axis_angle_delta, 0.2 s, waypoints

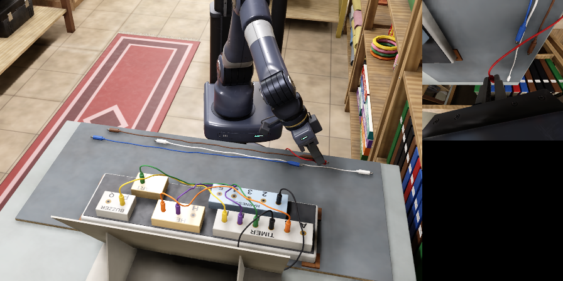R 582 185 223, 15 53 -83, -98 1 -18, 11. Base. Camera 1468 -109 1022, -77 2 -64, 2 100 1

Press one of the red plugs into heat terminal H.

position: 1.5 -4.2 3.1; rotation: -0.71 -0.42 0.57 14.1; gripper: 0.0
base: 0.0 0.0 0.0
